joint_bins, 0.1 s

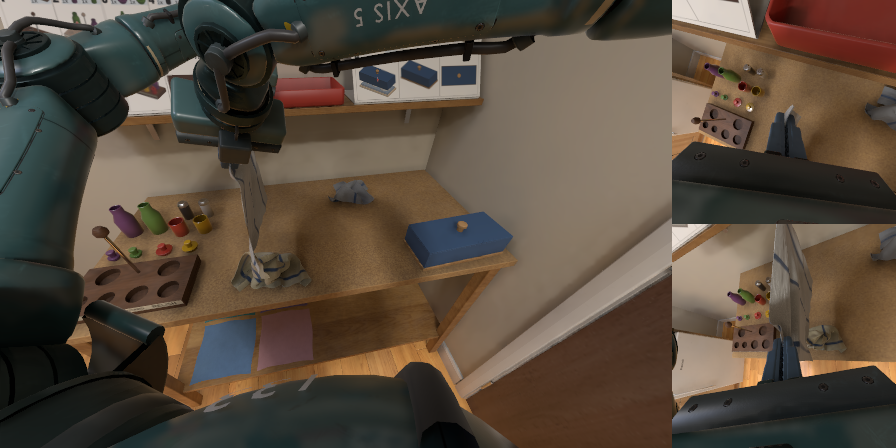R joints 131 -14 -97 82 -75 46 -114, 361 285 424, 33 59 -74, 64 -71 -28, 2. L joints 116 38 -102 59 75 -105 46, 587 423 422, 13 47 -87, 58 -75 -31, 2. Torso joints 401. Base. Head 19 41. Camera 109 27 576, 71 24 -66, 32 -95 0

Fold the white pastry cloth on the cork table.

129 130 125 134 125 126 133 1 125 129 130 133 129 130 133 0 128 128 128 128 128 128
